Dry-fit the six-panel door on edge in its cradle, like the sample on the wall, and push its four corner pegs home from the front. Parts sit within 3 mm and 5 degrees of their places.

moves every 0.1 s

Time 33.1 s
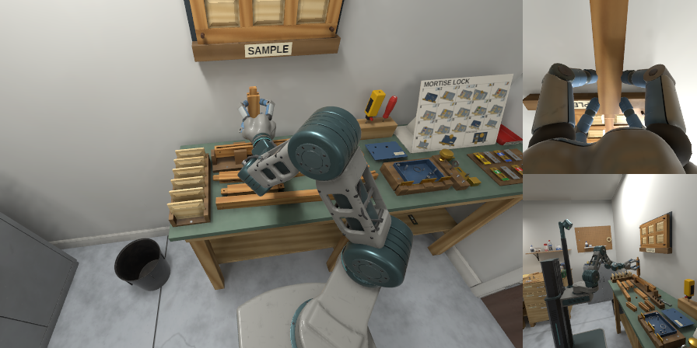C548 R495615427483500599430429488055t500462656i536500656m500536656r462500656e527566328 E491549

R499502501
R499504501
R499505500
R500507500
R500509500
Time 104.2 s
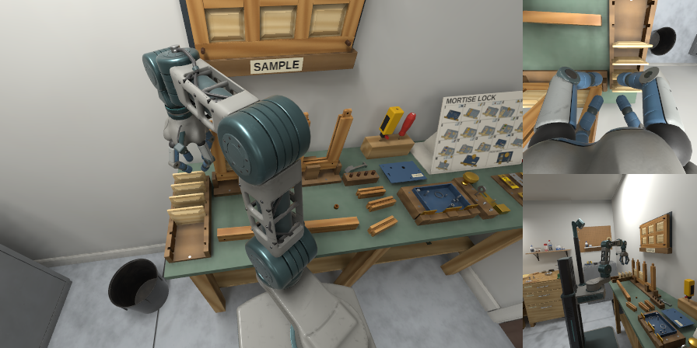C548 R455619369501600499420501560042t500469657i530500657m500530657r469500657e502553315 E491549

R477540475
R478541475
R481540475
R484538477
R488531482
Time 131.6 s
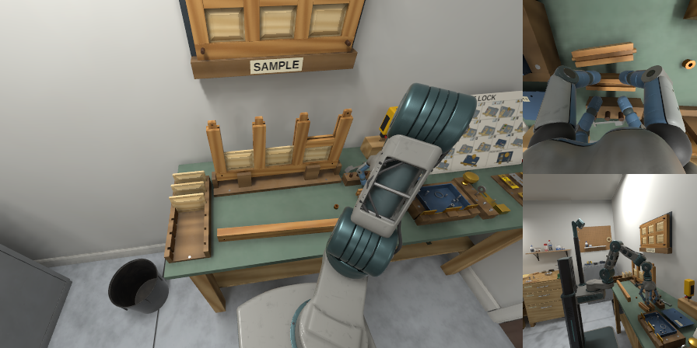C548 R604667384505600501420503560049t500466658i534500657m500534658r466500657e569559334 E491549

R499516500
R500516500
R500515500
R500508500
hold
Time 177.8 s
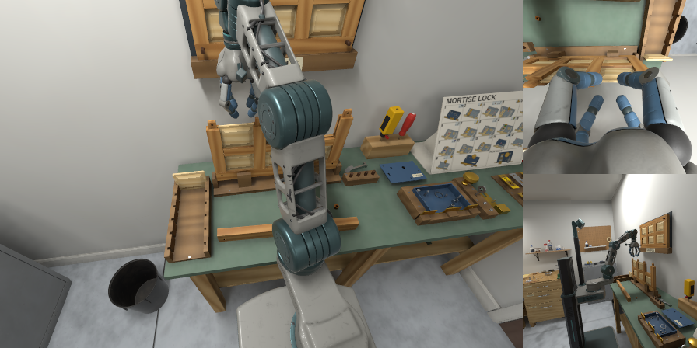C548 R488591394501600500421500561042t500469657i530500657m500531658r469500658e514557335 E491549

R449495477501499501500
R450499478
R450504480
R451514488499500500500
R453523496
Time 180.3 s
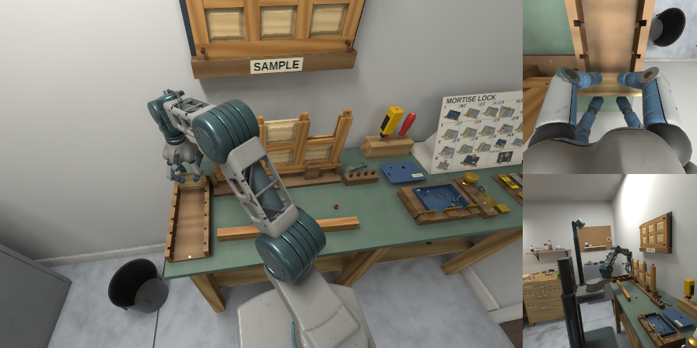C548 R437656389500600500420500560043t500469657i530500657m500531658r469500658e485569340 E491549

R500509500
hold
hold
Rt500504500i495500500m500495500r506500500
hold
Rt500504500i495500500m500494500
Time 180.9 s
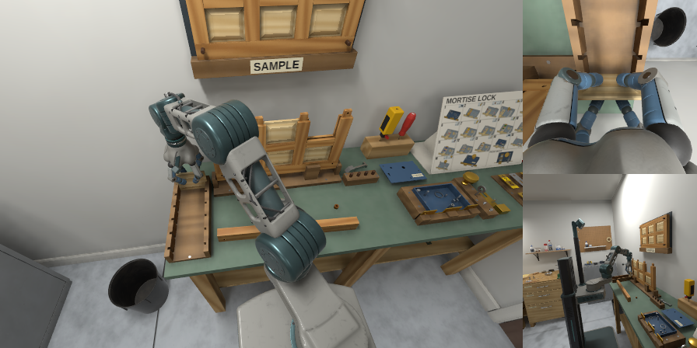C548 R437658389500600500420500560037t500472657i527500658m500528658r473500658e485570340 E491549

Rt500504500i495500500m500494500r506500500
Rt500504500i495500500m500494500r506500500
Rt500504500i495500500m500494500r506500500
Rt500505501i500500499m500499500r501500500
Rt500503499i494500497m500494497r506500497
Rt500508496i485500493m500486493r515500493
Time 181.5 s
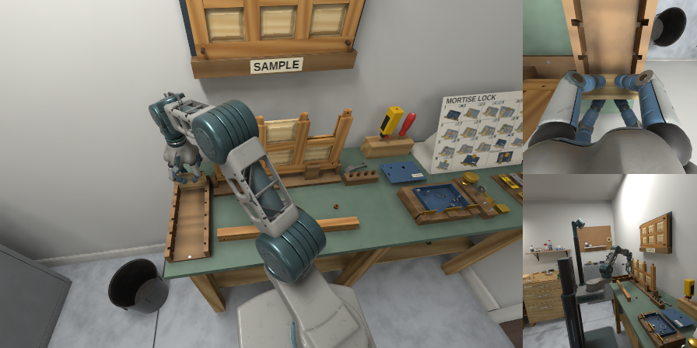C548 R437658389500600500420500560025t500477658i523500657m500522658r478500658e485570340 E491549

Rt500512493i477500489m500477488r523500488
R500497500t500513492i477500488m500477487r523500487
R500486500m500478488
R500475500t500512494
R501471500
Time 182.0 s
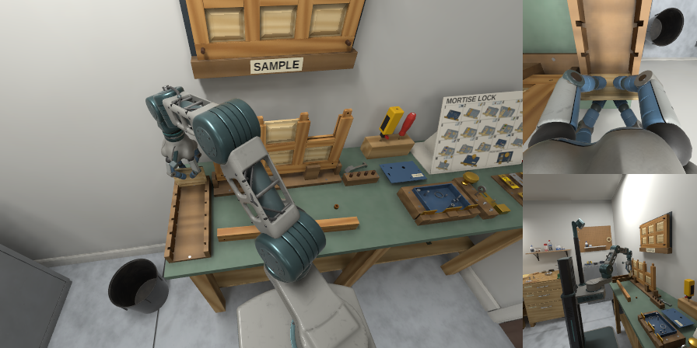C548 R437651389500600500420500560022t500479656i521500657m500520657r480500657e485569339 E491549

R501474499i479500489
R500484500
R500494500
hold
hold
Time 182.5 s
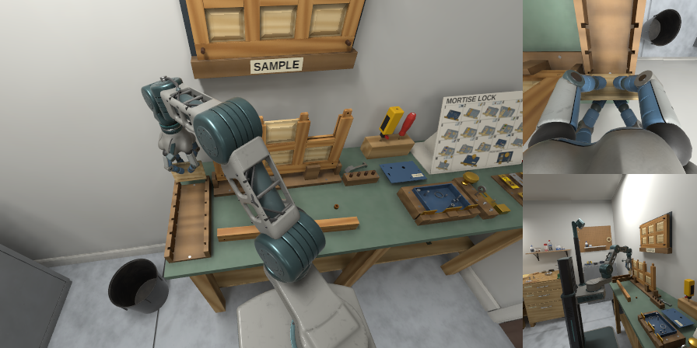C548 R437645389500600500420500560022t500479656i521500657m500520657r480500657e486567338 E491549

R501487499
R501472498
R503458496
R506450493
R509448490
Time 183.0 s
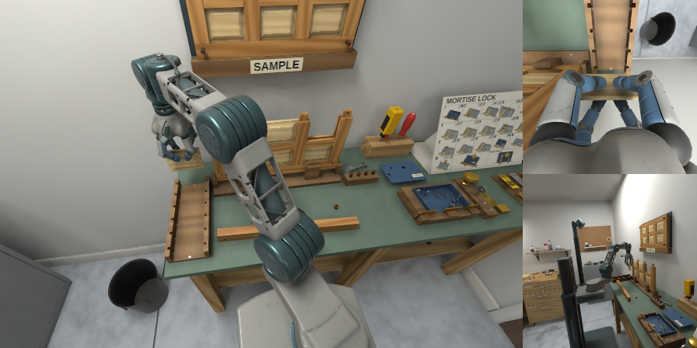C548 R438629388500600500420500560022t500479656i521500657m500520657r480500657e488565335 E491549

R513448488
R517450487
R522452487
R530456490
R536460495
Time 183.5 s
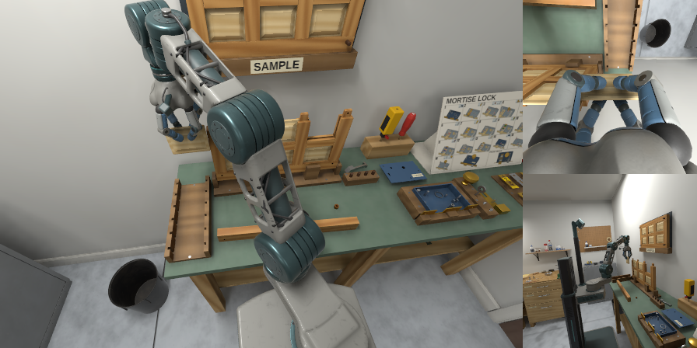C548 R451600381499600501420499560022t500479656i521500657m500520657r480500657e495559330 E491549

R543468501e519492495
R548475505
R551480509
R553484512
R553487513501500499500
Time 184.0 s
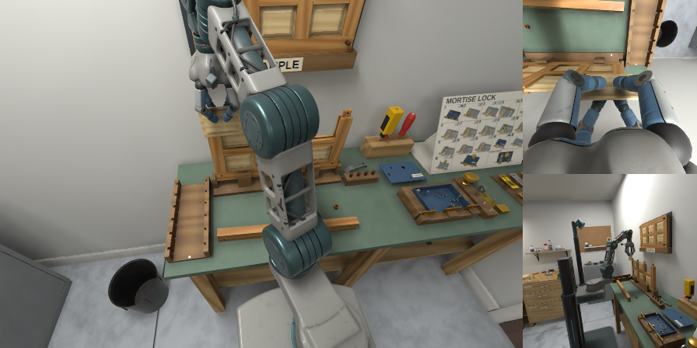C548 R477588385499600500420499560022t500479656i521500657m500520657r480500657e508556329 E491549

R552488513502500500500
R552488513503500501500
R553489513503500500500
R553490512503500500500
R552490512504500500500
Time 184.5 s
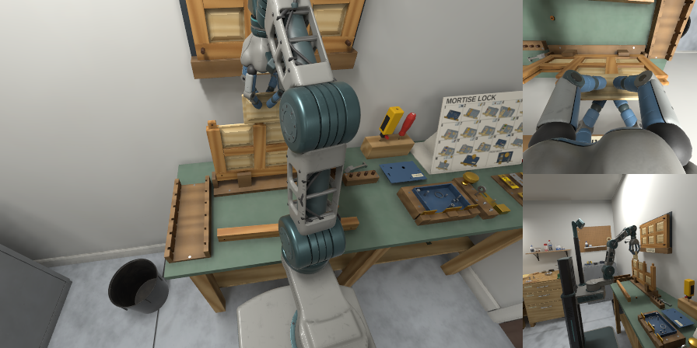C548 R502583392498600505420496560022t500479656i521500657m500520657r480500657e522554328 E491549

R553490512505500500500
R553491512505500499500
R553493512505500499500
R553494513505501500500
R553496513505501500500
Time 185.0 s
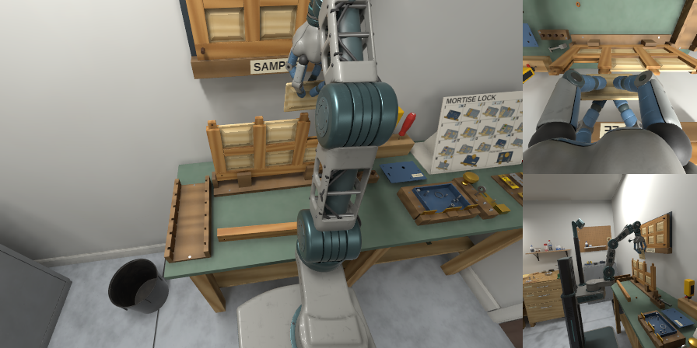C548 R534578399498599515420489559022t500479656i521500657m500520657r480500657e535554329 E491549

R551500513504500499500
R542505512
R531510510499500499500
R517514508496500499500
R507516507494500499500
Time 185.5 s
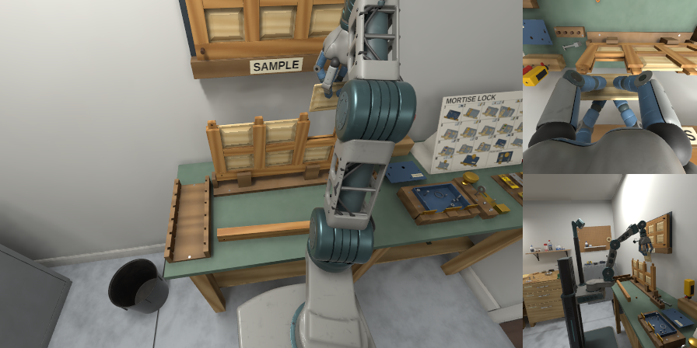C548 R551583405499599514420491559022t500479656i521500657m500520657r480500657e545555333 E491549

R501517506494500499500
R500515505494501499500
R500509503
R500503501499500500500
hold
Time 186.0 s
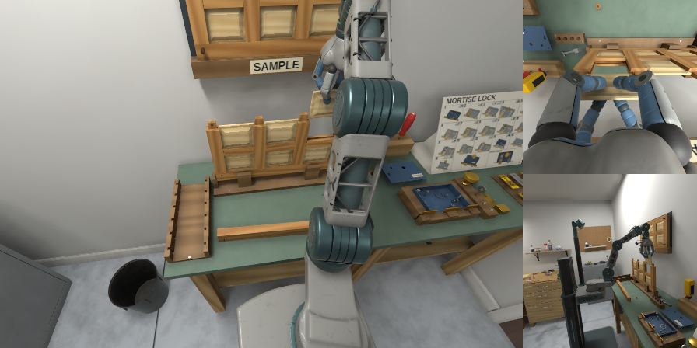C548 R551589406500600507420496560022t500479656i521500657m500520657r480500657e545557338 E491549

hold
R499501500499500500500
R498503500498499500500
R498505501498499500500
R499506502498500500500
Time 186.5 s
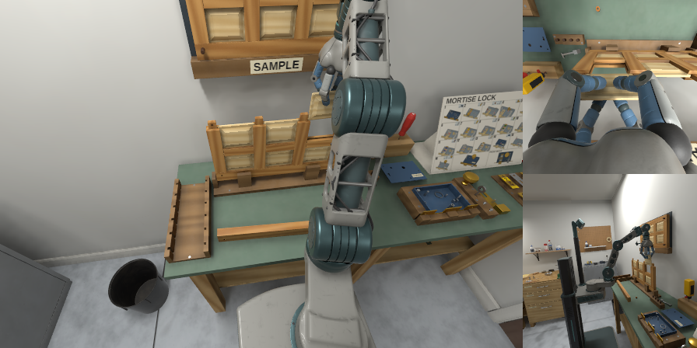C548 R551590406500600504419497559022t500479656i521500657m500520657r480500657e545557339 E491549

R500507502497500500500
R500508502497500500500
R500510502498500500500
R500512501t500511495m501478488
R500516500
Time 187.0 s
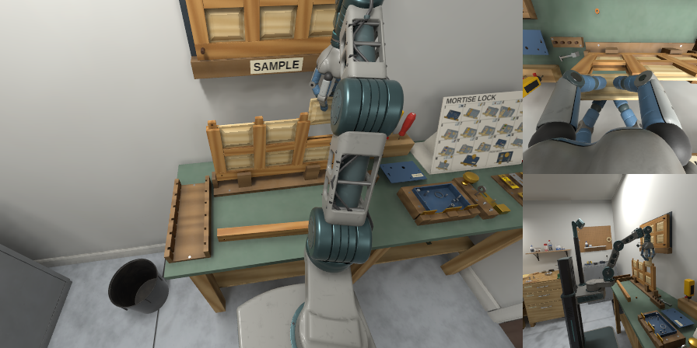C548 R551596407500600500419500559022t500478656i521500657m500520657r480500657e545558341 E491549

R501521500
R501526500
R500529500
R500527499
R500521499
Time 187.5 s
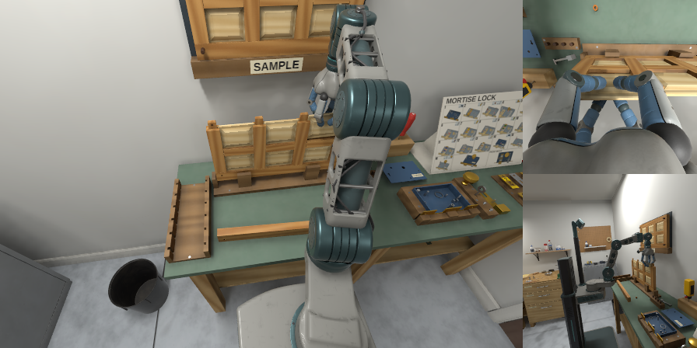C548 R551609407500600500419500559022t500478656i521500657m500520657r480500657e545556336 E491549

R501512500500500500500
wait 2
R499501500
Rt500509496i484500492m501483491r516500492
Rt500503499i494500498m500494498r506500498
Rt500499500i501500500m500501500r499500500
Rt500497500i503500500m500503500r497500500
Rt500495500i505500500m500505500r495500500
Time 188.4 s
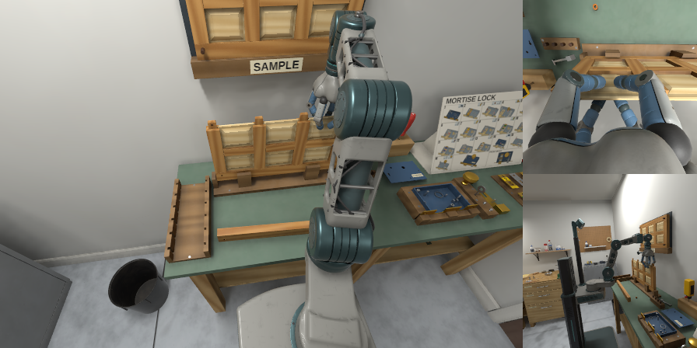C548 R551612407500600501419500559026t500476656i523500657m500522657r478500657e545556336 E491549

Rt500493501i507500500m500509500r491500500
Rt500493501i507500500m500509500r491500500
Rt500498501i504500500m500505500r495500500
R500498500i501500500m500501500r499500500
R500486500t500501500
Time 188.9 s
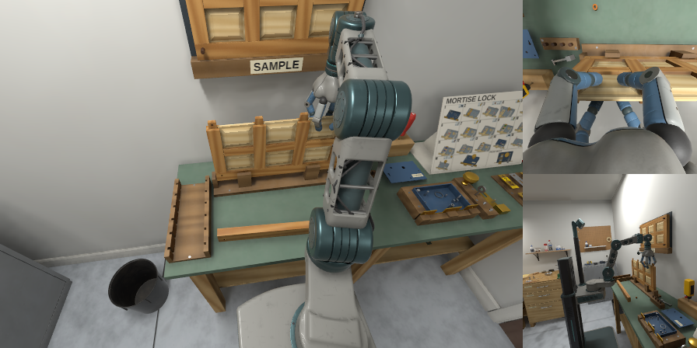C548 R551612407500600500419500559042t500470657i530500657m500531657r470500657e545556336 E491549

R500474500t500493500i506500500m500506500r494500500
R500470498t500492500i508500500m500508500r492500500
R500472496m500507500
R499478488
R497485478
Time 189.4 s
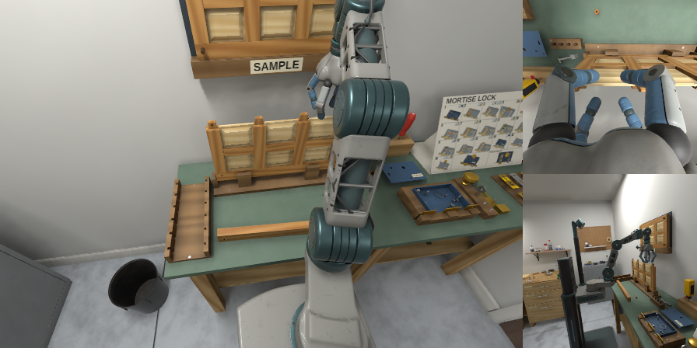C548 R551598405500600501419500559056t500463658i537500657m500537657r463500658e545556336 E491549

R494494466499501500500
R491502457
R488512453
R485521455500501500500
R483531461
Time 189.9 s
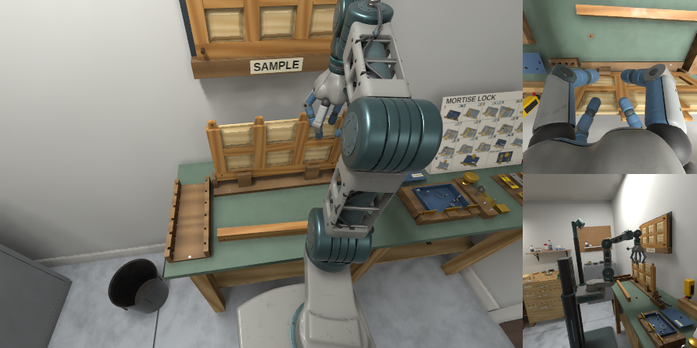C548 R545602383500600501420499561056t500462658i538500657m500538657r462500658e542552312 E491549

R481537467
R480541474
R479544479499501500500e491504480
R479546482
R479546483499501500500
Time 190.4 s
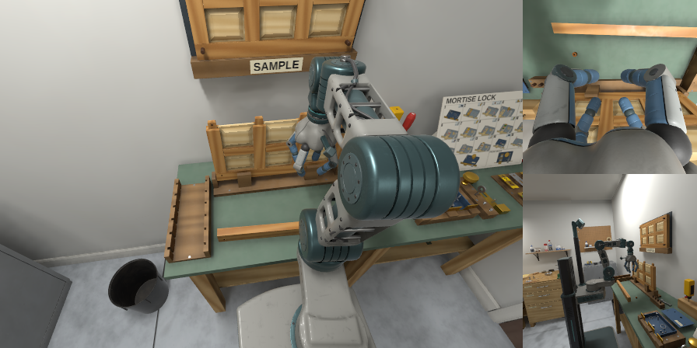C548 R536622370500600500421500561056t500462658i538500657m500538657r462500658e538553297 E491549

R480545482
R482542481500501500500
R488529485
R494514491
R498507493
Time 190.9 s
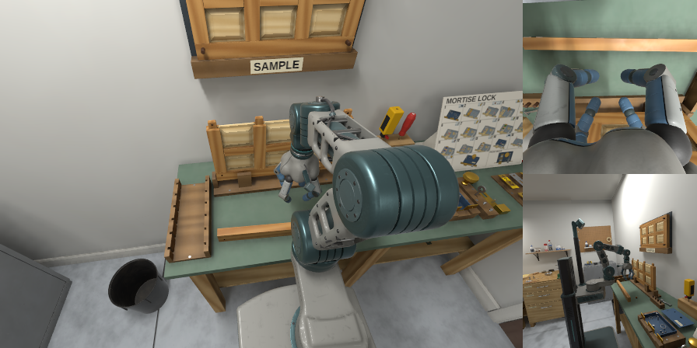C548 R527643362501600500422501563056t500462658i538500657m500538657r462500658e536554294 E491549

R498507493
R497507494
R497507494
R498507494
R498507494
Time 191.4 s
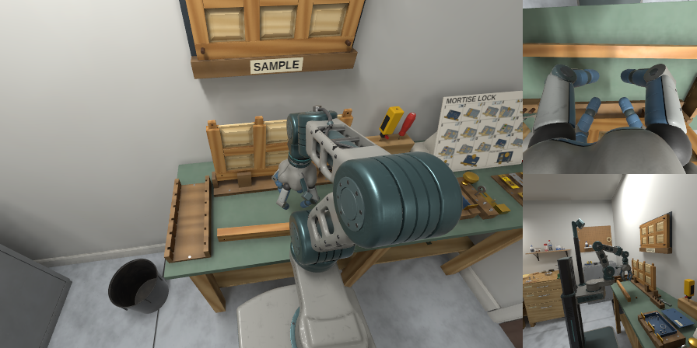C548 R526647358500600500422500563056t500462658i538500657m500538657r462500658e536555292 E491549

R498506496e521499503
R497507495e542498510
R499508491500501501500e549497513
R498510486e545496513
R498512483e535495512
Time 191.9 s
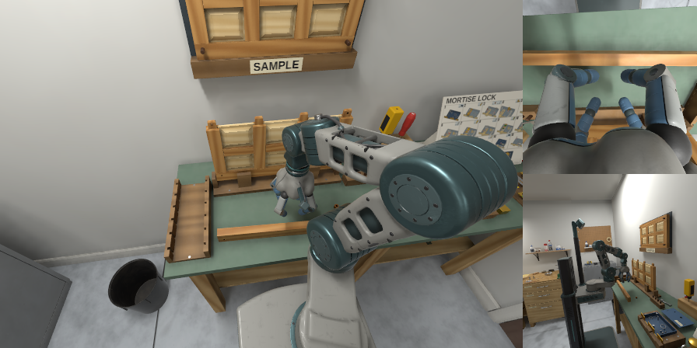C548 R524651354501600500423500563056t500462658i538500657m500538657r462500658e555554297 E491549

R498513483e525495511
R498513483e518496509
R498515486e510497509
R499517490e503497509
R500512494e500498506
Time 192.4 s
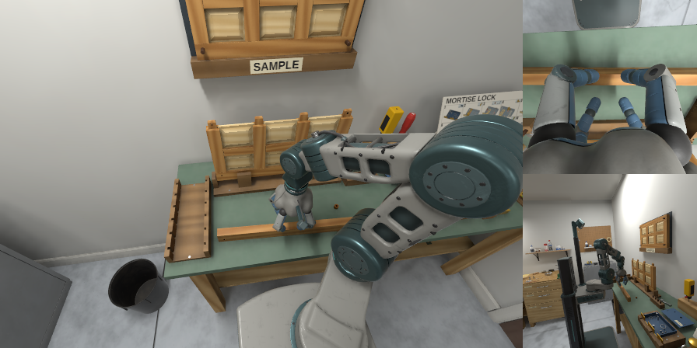C548 R523659346500600500423500563056t500462658i538500657m500538657r462500658e562552302 E491549

hold
hold
hold
hold
hold
R500507501
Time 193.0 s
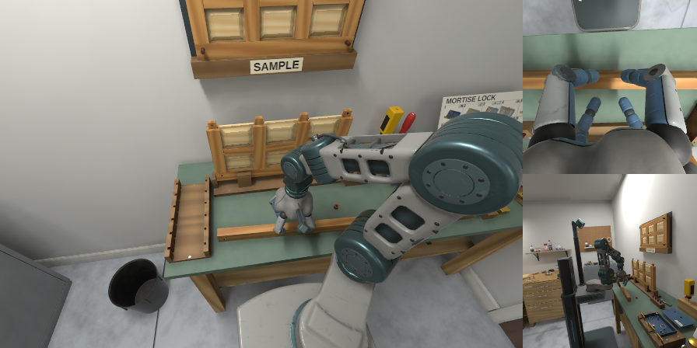C548 R523661345500600500423500563056t500462658i538500657m500538657r462500658e562552303 E491549

R499514502
R499516501
R500515500
R501515499
R501513500500501500500e496503510
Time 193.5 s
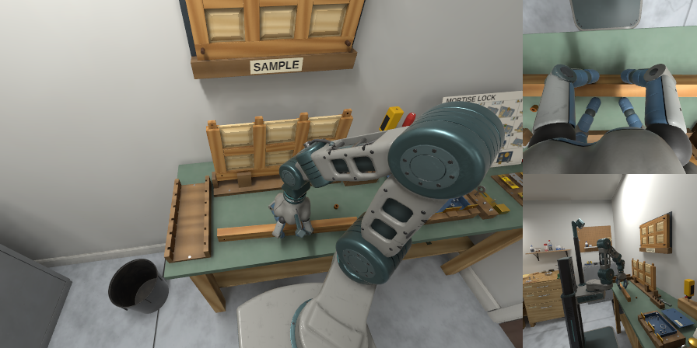C548 R523669346500600500423500563056t500462658i538500657m500538657r462500658e557552309 E491549

R500508500
hold
hold
Rt500505500i496500500m500495500r505500500
hold
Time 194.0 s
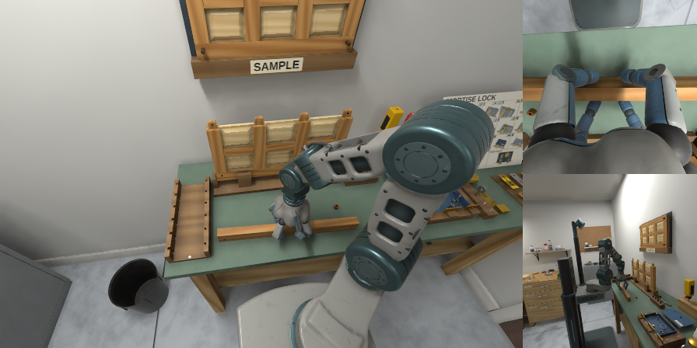C548 R523671346500600500423500564055t500463658i537500657m500537657r463500658e557552310 E491549

Rt500505500m500495500r505500500
Rt500505500i496500500m500495500r505500500
Rt500505500i496500500m500495500r505500500
Rt500503500m500495500r505500500
Rt500499500i496500501m500495500r505500500
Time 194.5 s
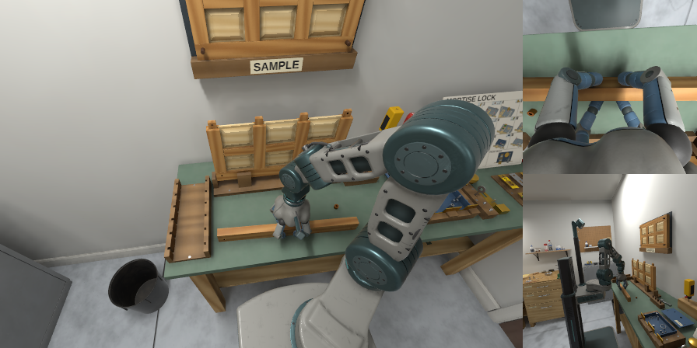C548 R523671345500600500423500564041t500469658i531500657m500529658r471500658e557552310 E491549

Ri496500501m500500499r500500499
Rt500507498i493500498m500492497r508500497
Rt500518493i480500490m500479490r522500490
Rt500525488i468500482m500467482r534500482
Rt500525487i466500480m500465479r536500479
R500497500
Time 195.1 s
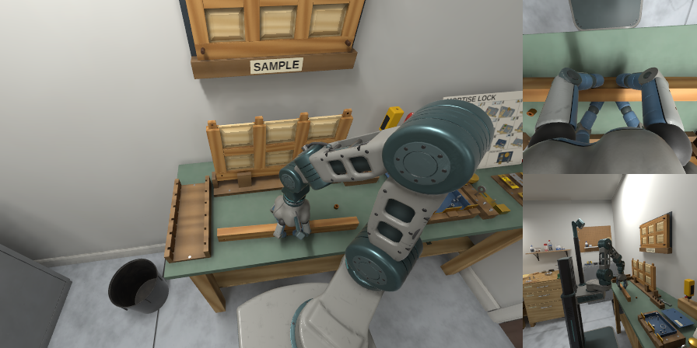C548 R523671345500600500423500564035t500473657i528500656m500527657r473500657e557552310 E491549

R500488500t500523488i468500481
R500477500m500466480
R500472500
R500475500
R500486500
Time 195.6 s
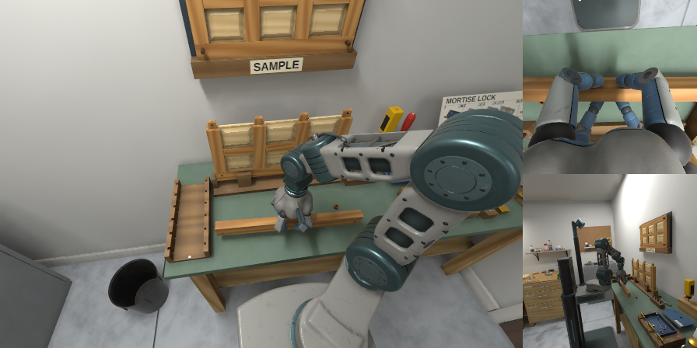C548 R523660346500600500423500564035t500473656i528500656m500527657r473500657e563552304 E491549

hold
R500499500
hold
R500497500
R500487503
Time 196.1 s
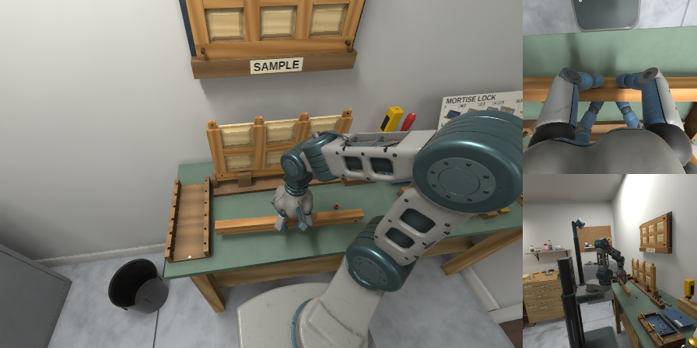C548 R523658345500600500423500564035t500473656i528500656m500527657r473500657e564552303 E491549

R500474508
R500464518
R500460528
R500460536500499500500
R500461539
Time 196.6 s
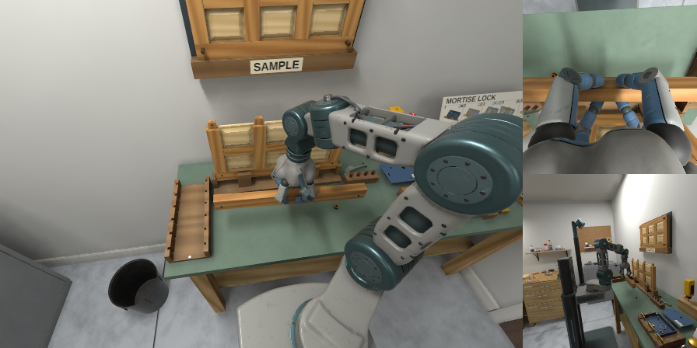C548 R524639359499600500422500563035t500473656i527500656m500527657r473500657e564552302 E491549

R499461539
R497460536
R495456531501499499500
R493453525
R492454520500499500500
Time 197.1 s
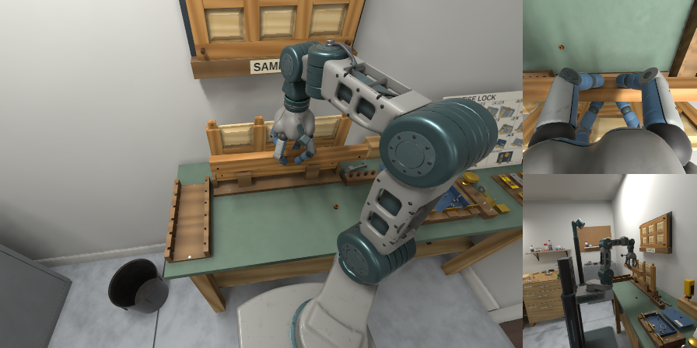C548 R521615376500600500422500562035t500473656i527500656m500527657r473500657e557552312 E491549

R492457518500499500500
R492458521
R491458527
R492463535500499500500
R495470542
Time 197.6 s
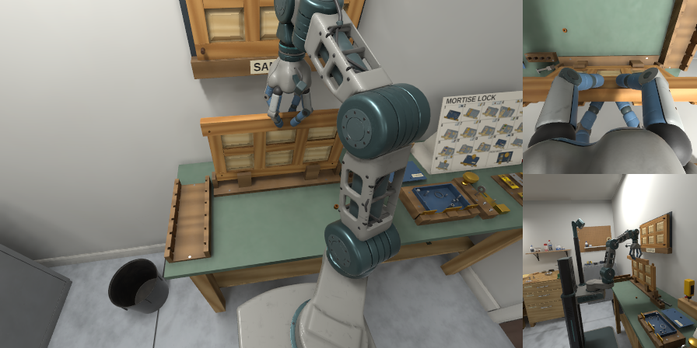C548 R517593391499600499420500561035t500473656i527500656m500527657r473500657e546554327 E491549

R496480539501499499500
R497491531503500499500
R499501519502500500500
R500507509500500500500
R500508503t500522489m499466480r535500479
